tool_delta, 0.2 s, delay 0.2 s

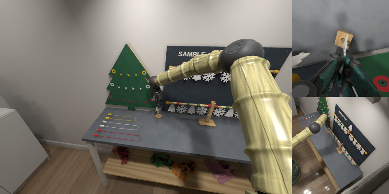R 109 529 774, 20 97 16, -73 4 69, 2. Base. Head -6 30. Camera 654, 0 50 86, 100 0 0

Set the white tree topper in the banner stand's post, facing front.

R511485482501500505498 B500500500 E500500
